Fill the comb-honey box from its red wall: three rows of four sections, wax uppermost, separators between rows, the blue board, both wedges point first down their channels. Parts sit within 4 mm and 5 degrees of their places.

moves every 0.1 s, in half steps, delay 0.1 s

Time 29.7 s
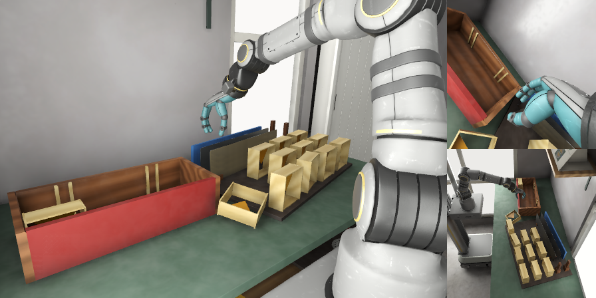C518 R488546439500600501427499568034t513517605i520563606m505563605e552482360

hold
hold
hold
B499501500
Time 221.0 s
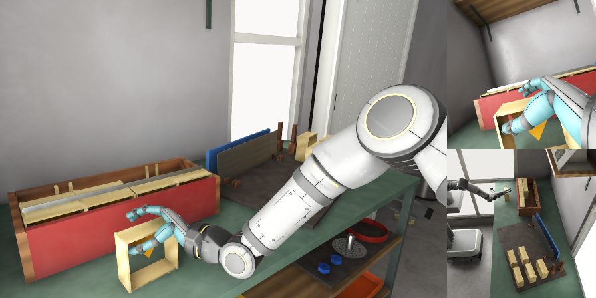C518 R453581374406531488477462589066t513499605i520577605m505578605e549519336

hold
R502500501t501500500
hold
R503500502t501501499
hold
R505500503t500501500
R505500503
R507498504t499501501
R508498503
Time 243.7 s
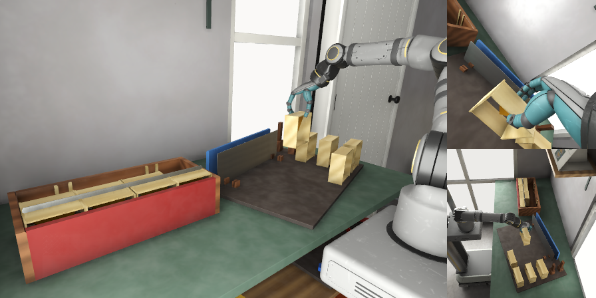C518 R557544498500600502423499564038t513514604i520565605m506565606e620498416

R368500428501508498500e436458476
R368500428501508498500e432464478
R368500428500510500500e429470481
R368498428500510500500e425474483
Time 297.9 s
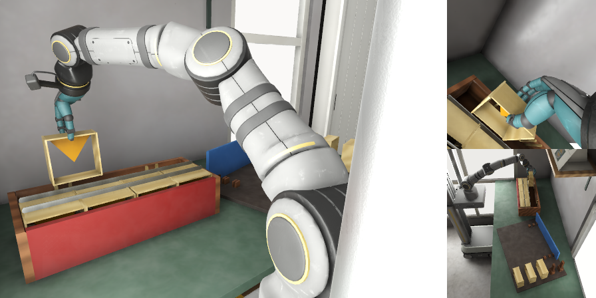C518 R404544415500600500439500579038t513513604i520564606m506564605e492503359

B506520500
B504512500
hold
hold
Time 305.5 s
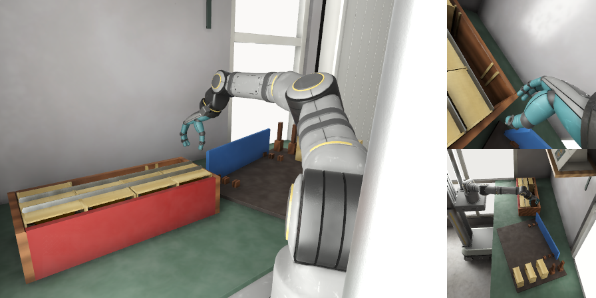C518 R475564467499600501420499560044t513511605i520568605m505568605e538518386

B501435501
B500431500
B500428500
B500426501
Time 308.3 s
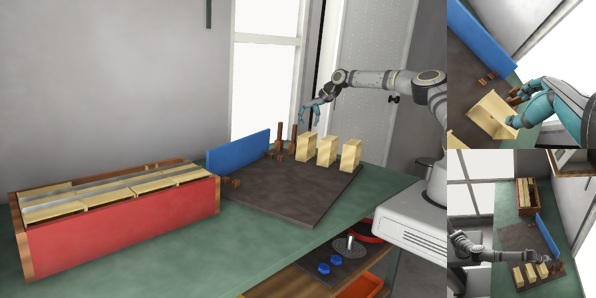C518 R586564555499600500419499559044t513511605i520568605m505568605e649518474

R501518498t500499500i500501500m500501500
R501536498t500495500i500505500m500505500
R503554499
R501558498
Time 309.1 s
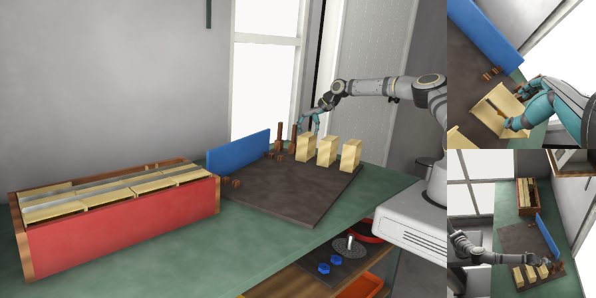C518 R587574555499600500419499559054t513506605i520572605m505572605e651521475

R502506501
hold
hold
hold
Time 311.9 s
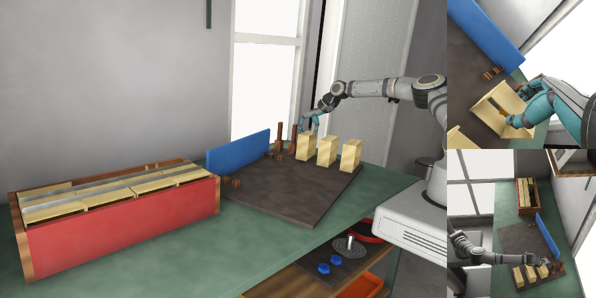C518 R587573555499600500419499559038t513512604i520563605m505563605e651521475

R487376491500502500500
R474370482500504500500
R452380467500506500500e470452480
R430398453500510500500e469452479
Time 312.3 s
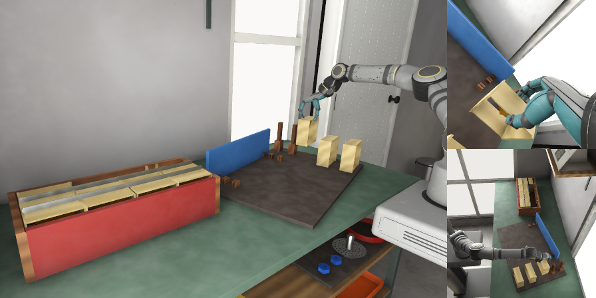C518 R584556553499600501420499560038t513512604i520563605m505563605e648515473

R409424438500512500500
R394452428500514500500
R384474422500514500500
R379488418500514500500
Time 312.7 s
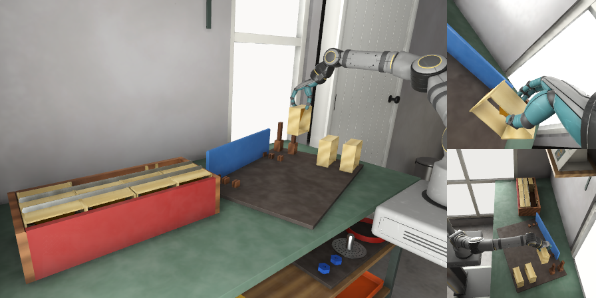C518 R571544545500600501424499565038t513512604i520563605m505563605e643508470

R376494416500516500500
R376496416500516500500
R376498416500516500500e428484475
R376498416500516500500
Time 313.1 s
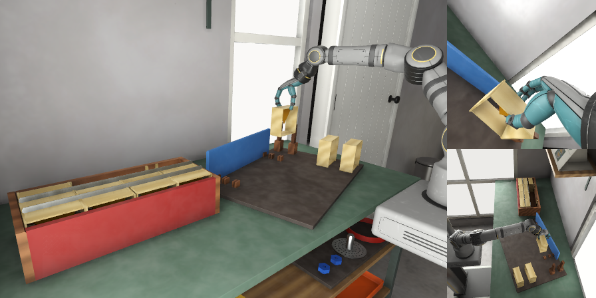C518 R553544532500600501429500571038t513512604i520563605m505563605e635502465

R377500417500516500500
R382498420500514500500
R396498429500512500500
R416498443500510500500
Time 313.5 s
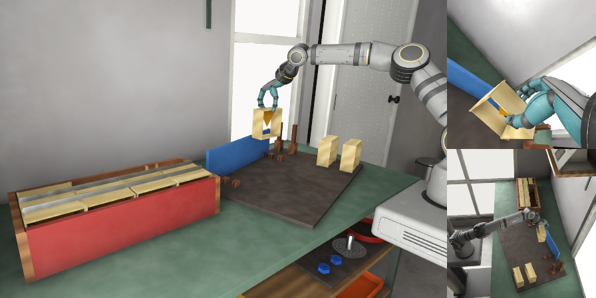C518 R535544520500600500435500576038t513512604i520563605m505563605e622501462

R440498460
R465500476
hold
hold
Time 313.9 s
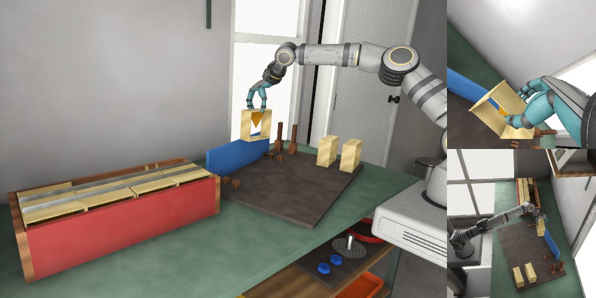C518 R525544513500600500438500578038t513512604i520563605m505563605e613503459

hold
hold
hold
R502498501500502500500 B500504500
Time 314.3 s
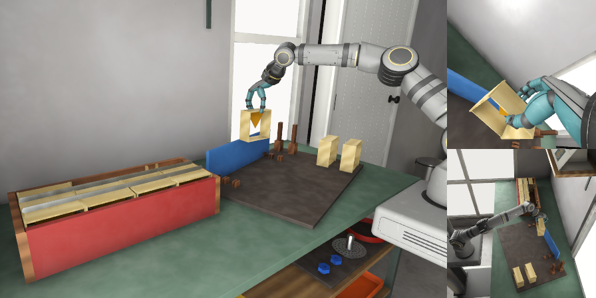C518 R525544513500600500438500578038t513512604i520563605m505563605e613503458

B500511500
B500519500
R498498496500500500500 B500527500
B500535500
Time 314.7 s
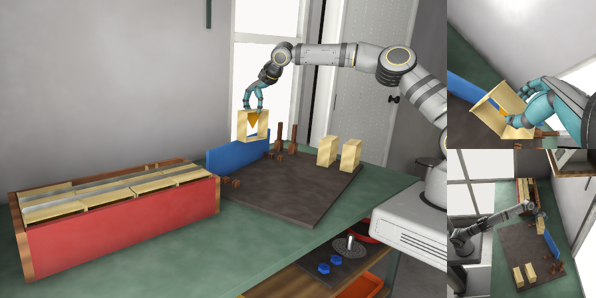C518 R521544510500600500439500579038t513512604i520563605m505563605e610503456

B500542499
B500548499
B500554499
B500560500
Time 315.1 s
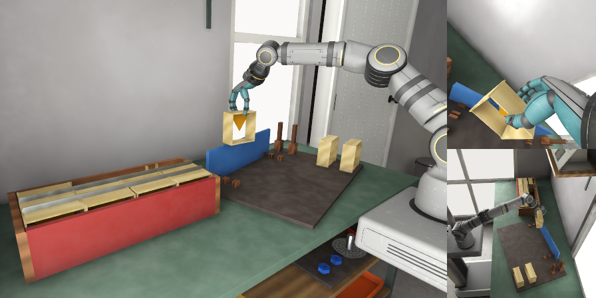C518 R507543499500600500439500579038t513512604i520563605m505563605e597503446

B500565500
B500569500
B500572499
B500575499
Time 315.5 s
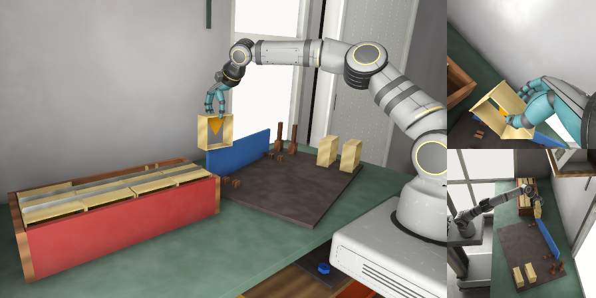C518 R486543483500600500439500579038t513512604i520563605m505563605e577503430

B500576499
B500577500
B500576500
B500575499
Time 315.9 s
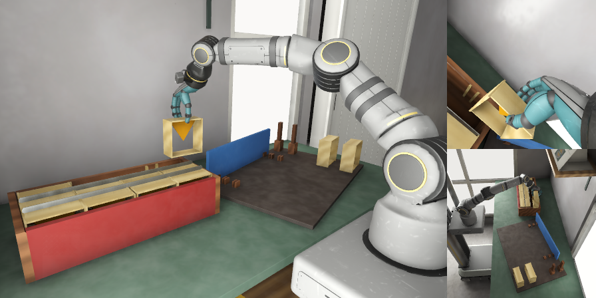C518 R462543464500600500439500579038t513512604i520563605m505563605e553503411

B500573499
B500570499
B500566500
B500562500
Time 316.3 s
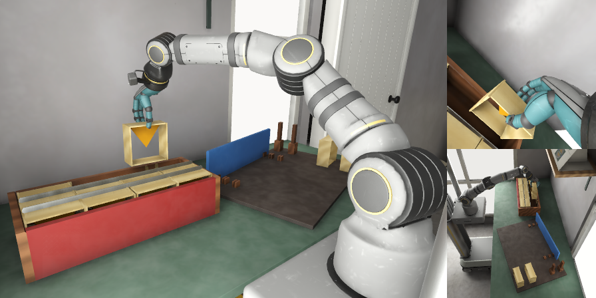C518 R439543446500600500439500579038t513512604i520563605m505563605e530503393

B500557500
B500551499
B500544499
B500537500
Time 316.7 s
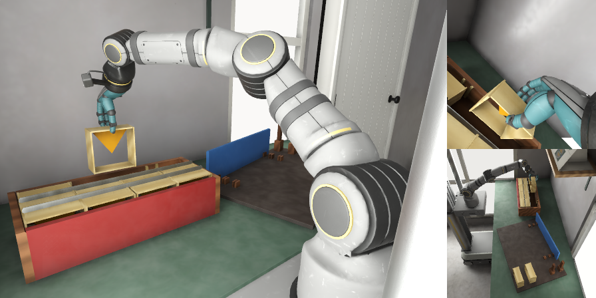C518 R421543432500600500439500579038t513512604i520563605m505563605e511503378

B500530500
B500522500
B500514500
hold
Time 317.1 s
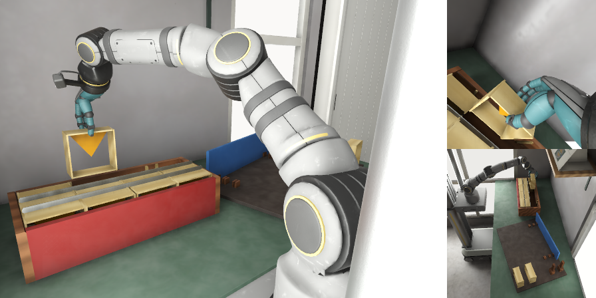C518 R412543425500600500439500579038t513512604i520563605m505563605e501503370

hold
hold
hold
hold
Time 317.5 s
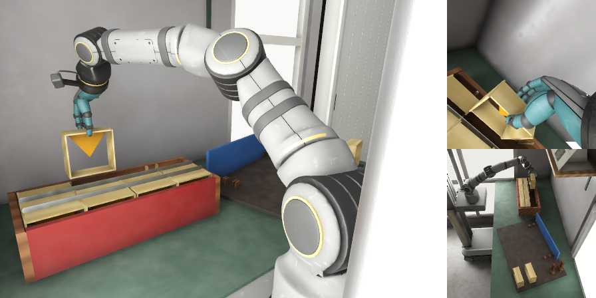C518 R412543425500600500439500579038t513512604i520563605m505563605e500503369

hold
hold
R512504508
R522510515503500499500
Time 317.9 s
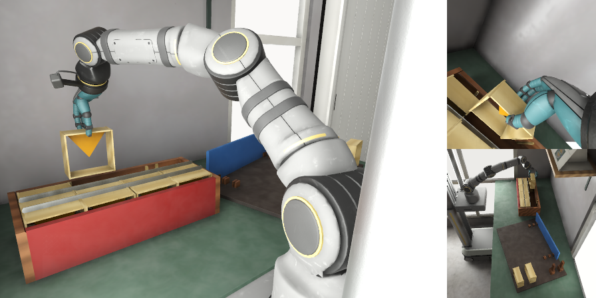C518 R412543425500600500439500579038t513512604i520563605m505563605e500503369

R522524515
R515538510
R506556506500500500500
R498568503497500498500
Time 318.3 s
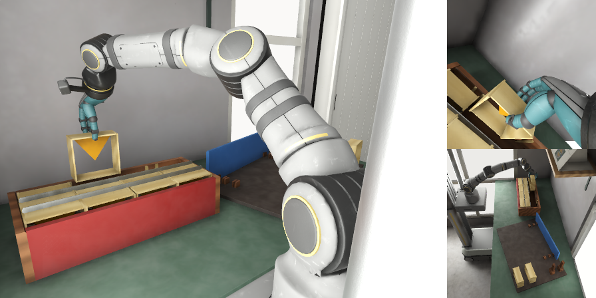C518 R415547426500600501439499579038t513512604i520563605m505563605e502502370

R492582502493500496500
R487588498492500494500t502508499
R485588497490500493500
R488584497492500494500
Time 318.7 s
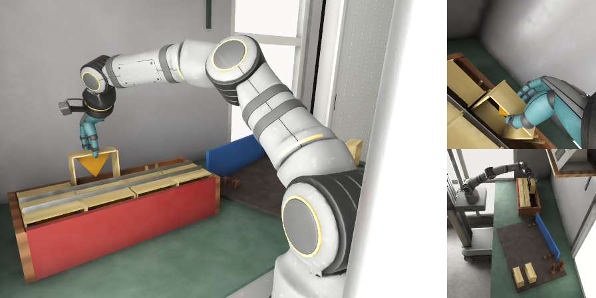C518 R413559426503600498439503579038t514512604i520563605m505563605e500505371

R492576497493500496500
R498568496495500497500
R501556496
R502544497e499516509
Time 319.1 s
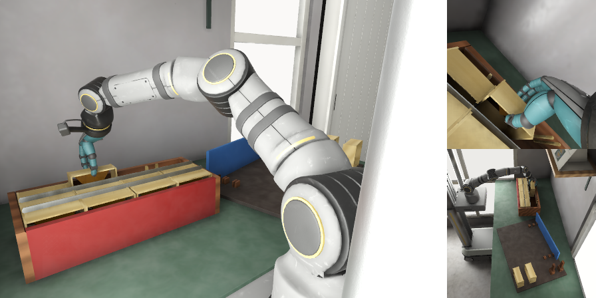C518 R412571426505600495439507579038t515512604i520563605m505563605e497510373

R501528498t499508499e502512508
hold
hold
hold
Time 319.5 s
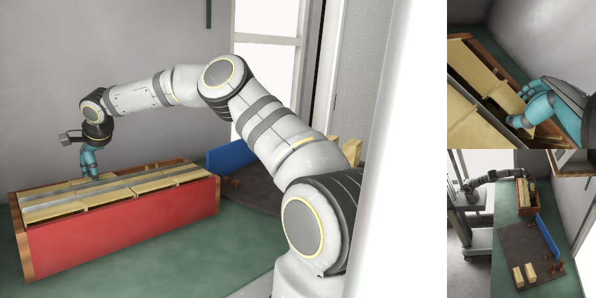C518 R412575425505600494439508579038t514512604i520563605m505563605e497512374

hold
R502498501498500499500t500506500i500497500m500497499
R502498501495500497500t500502500i500499500m500499500
R501498503493500496500t500499500i500501500m500501500
R499498502493500493500t500499500m500502500
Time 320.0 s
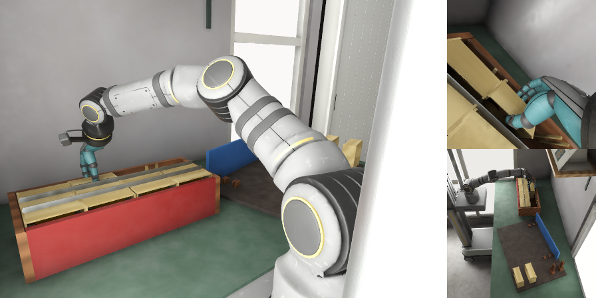C518 R412575426506600493439509579039t514511605i521563605m505563605e497513375

R499496502493500493500t500498500i500502500m500502500
R499492502i500502500m500502500
R501488503495500497500
R501484503
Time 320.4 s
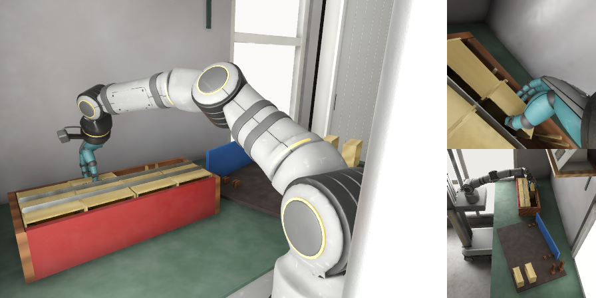C518 R412575426509599490440514579044t514510605i521565605m506566605e495515375

R502478501
R502472501t500501500i500501500m500502500
R509466504
R522464510502498501500t499501500i500501500m500501500
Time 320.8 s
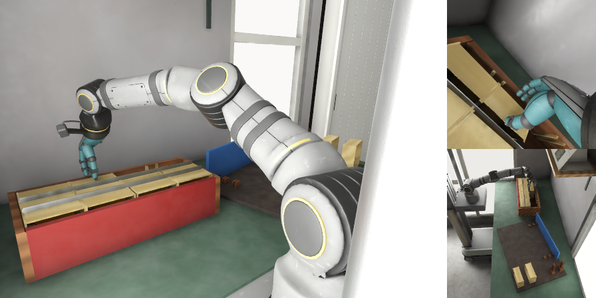C518 R412572426510599489440515578044t514510605i521566605m506567605e494515374

R544472520502496501500
R570482533502494504500
R597492546502492504500
R617496555504490505500
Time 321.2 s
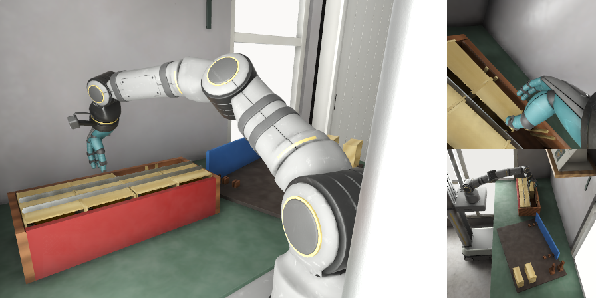C518 R418568429509599490438513577044t513510605i521567605m506568605e499511375

R632498563504488505500e610470519
R636500563504488505500e612478516
R639500565504488505500e611488515
R639500565504488505500e607496510
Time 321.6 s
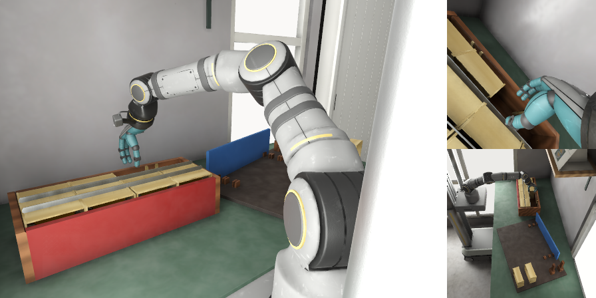C518 R437568438507599493433510574044t513510605i521567605m506568605e514506378

R640498564504488505500e604504507
R642500565504488505500
R641498566506488506500
R641500566506488506500
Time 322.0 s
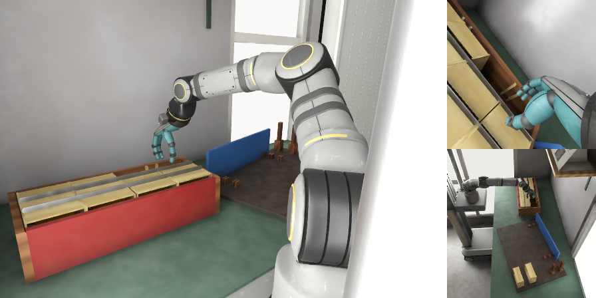C518 R458568448505600495428507570044t513510605i521567605m506568605e530506379

R639500565506488506500
R639500565504488505500
R638500564504488505500
R635500565504488505500e558556508
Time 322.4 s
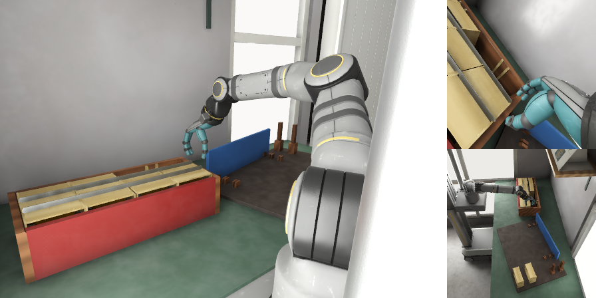C518 R479568458502600498424502565044t513510605i521567605m506568605e543510380

R623500557505490503500e548554508
R604502549505492503500e533548508
R577506535503494502500
R551510525
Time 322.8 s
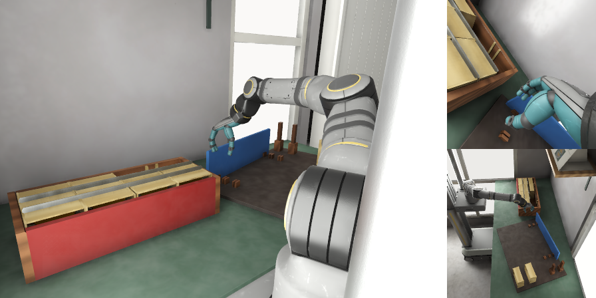C518 R497568467499600500421499561044t513510605i521567605m506568605e550518381

hold
R511506505
hold
hold
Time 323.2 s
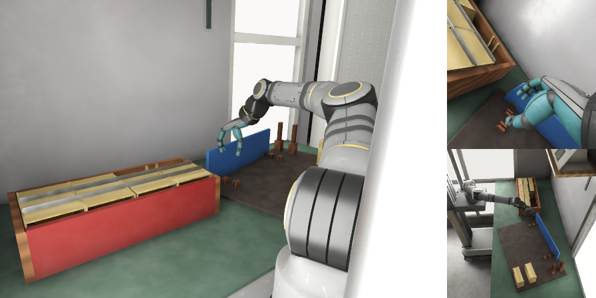C518 R502569469499600501420499560044t513510605i521567605m506568605e552521382

R500500500
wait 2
B500496500
B499488500
B499479500
B498470501
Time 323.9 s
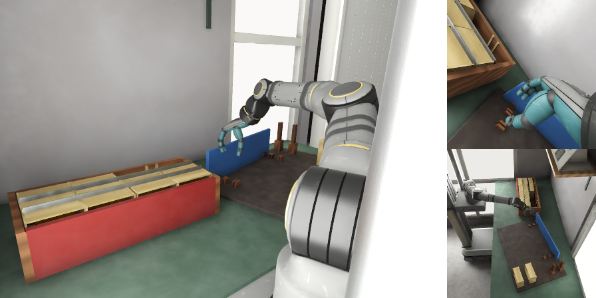C518 R503569470499600501420499560044t513510605i521567605m506568605e553521383

B498462501
B497454501
B497448500
B497442501
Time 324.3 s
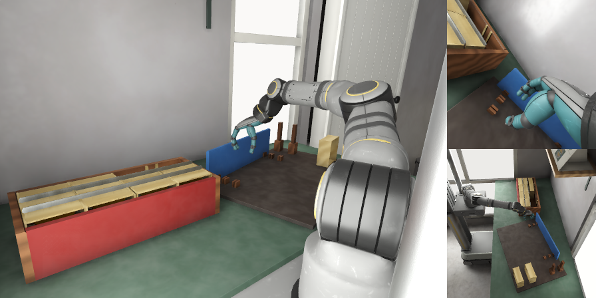C518 R514569478499600501420499560044t513510605i521567605m506568605e565521391

B497436501
B496431501
B496428501
B496426501
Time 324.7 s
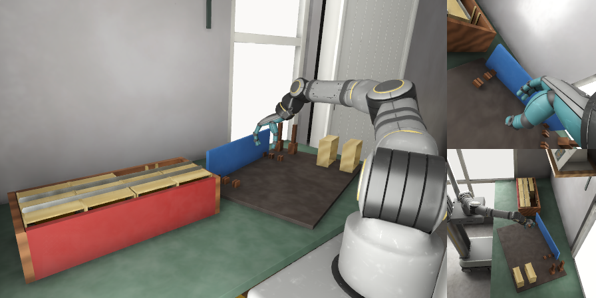C518 R535569493499600501420499560044t513510605i521567605m506568605e586521406

B496425501
B495425501
B495426501
B496428501
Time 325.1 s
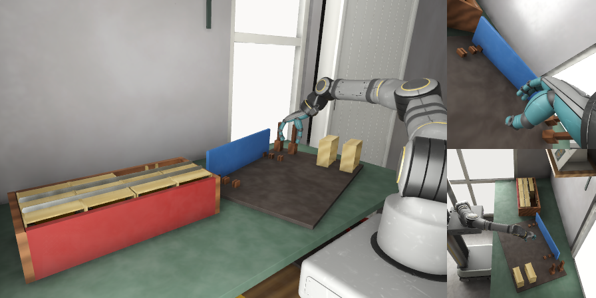C518 R560569510499600501420499559044t513510605i521567605m506568605e610521423

B496431501
B496435501
B496440501
B497446501
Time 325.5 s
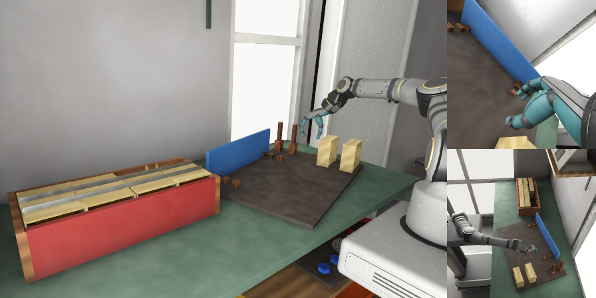C518 R583569526499600501419499559044t513510605i521567605m506568605e634521439

B498452501
B498460500
B498468500
B499477500
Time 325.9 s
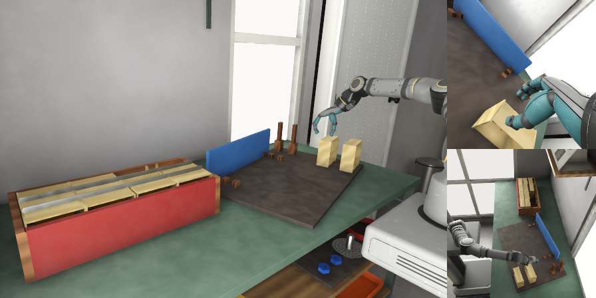C518 R599569538499600501419499559044t513510605i521567605m506568605e650521451

B499486500
hold
hold
hold
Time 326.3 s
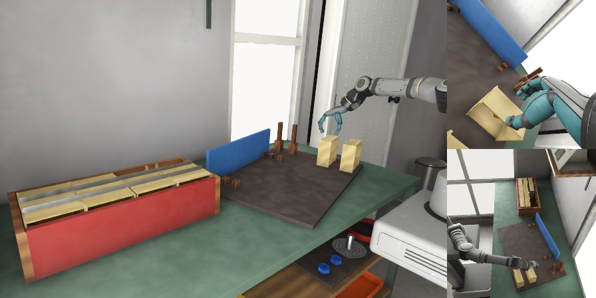C518 R604569542499600501419499559044t513510605i521567605m506568605e655521455

hold
hold
R506514499t500497500i499504500m500503500
R508528498500502500500t500496500i499506500m500505500
